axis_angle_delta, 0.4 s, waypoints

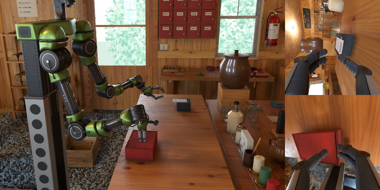R 520 -174 966, 4 31 -95, -3 -95 -32, 24, tips 0 -21 145, 12 20 146, -12 20 147. L 568 662 957, 98 5 -18, -18 0 -98, 27, tips 0 23 146, 12 -21 146, -12 -22 147. Base. Camera 688 -1565 1650, -12 95 -30, 99 12 -1

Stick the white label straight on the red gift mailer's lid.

right position: 0.2 0.5 0.0; rotation: -0.96 -0.26 0.08 0.3; thumb: 0.0 0.0 0.0; index: 0.0 0.1 0.0; middle: 0.0 0.0 0.0
left position: 0.2 0.5 -0.5; rotation: -0.99 0.03 0.13 0.3; gripper: 2.8; thumb: 0.0 0.0 0.0; index: 0.0 0.0 0.0; middle: 0.0 0.0 0.0
base: -0.3 0.2 -0.1
